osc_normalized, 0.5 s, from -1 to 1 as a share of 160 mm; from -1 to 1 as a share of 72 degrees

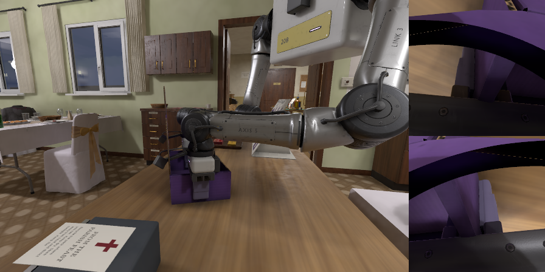R 422 -148 26, 1 0 -100, -17 -99 0, 9. L 462 83 26, 0 0 -100, -16 -99 0, 9. Base. Camera 614 524 262, -34 -92 -18, -94 35 0

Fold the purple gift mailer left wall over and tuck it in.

[0.001, 0.010, 0.108, 0.001, 0.005, 0.001, 0.35, 0.000, 0.000, 0.106, 0.003, 0.000, 0.000, 0.35, 0.002, -0.001, 0.000]
